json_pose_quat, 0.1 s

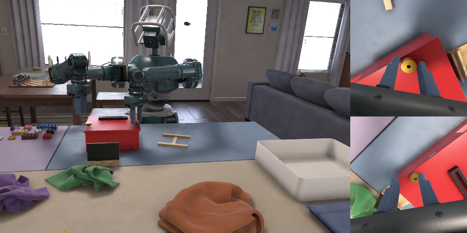R 459 -362 174, -1 0 -100, -90 43 1, 33. L 455 -128 123, 1 0 -100, 73 -68 0, 33. Base. Camera 1606 -183 507, -94 19 -30, 18 98 4
{"right": {"position": [0.459, -0.362, 0.174], "rotation": [0.003, 0.533, -0.846, -0.003], "gripper": 0.033}, "left": {"position": [0.455, -0.128, 0.123], "rotation": [0.000, -0.918, -0.397, -0.003], "gripper": 0.033}, "base": [0.000, 0.000, 0.000]}

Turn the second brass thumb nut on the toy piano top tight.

{"left": {"rotation": [-0.002, -0.781, -0.624, 0.000]}}
